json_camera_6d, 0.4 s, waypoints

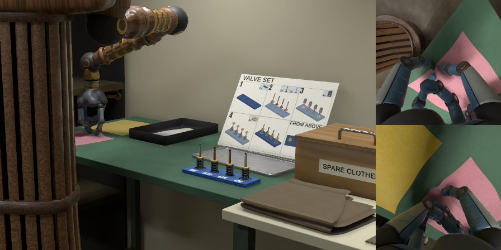R -392 23 2497, 0 98 20, -73 14 -67, 0, tips 0 35 115, 22 0 180, 0 -7 139, -20 0 179. L -541 50 2363, 0 98 20, -69 -14 71, 22, tips 0 20 179, 37 0 179, 0 -21 180, 26 0 114. Base. Camera 1377, 0 -98 -20
{"right": {"position": [-0.392, 0.023, 2.497], "rotation": [0.688, 0.146, -0.711, -0.726, 0.140, -0.674], "gripper": 0.000, "thumb": [0.000, 0.035, 0.115], "index": [0.022, 0.000, 0.180], "middle": [0.000, -0.007, 0.139], "ring": [-0.020, 0.000, 0.179]}, "left": {"position": [-0.541, 0.050, 2.363], "rotation": [-0.726, 0.139, -0.674, -0.688, -0.141, 0.712], "gripper": 0.022, "thumb": [0.000, 0.020, 0.179], "index": [0.037, 0.000, 0.179], "middle": [0.000, -0.021, 0.180], "ring": [0.026, 0.000, 0.114]}, "base": [0.000, 0.000, 0.000]}

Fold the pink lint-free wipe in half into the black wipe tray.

{"right": {"position": [-0.391, 0.021, 2.499], "rotation": [0.688, 0.148, -0.710, -0.726, 0.140, -0.674], "gripper": 0.000, "thumb": [0.000, 0.034, 0.120], "index": [0.020, 0.000, 0.179], "middle": [0.000, -0.013, 0.130], "ring": [-0.019, 0.000, 0.179]}, "left": {"position": [-0.542, 0.051, 2.364], "rotation": [-0.726, 0.139, -0.674, -0.688, -0.145, 0.711], "gripper": 0.020, "thumb": [0.000, 0.020, 0.179], "index": [0.038, 0.000, 0.179], "middle": [0.000, -0.020, 0.179], "ring": [0.026, 0.000, 0.114]}, "base": [0.000, 0.000, 0.000]}
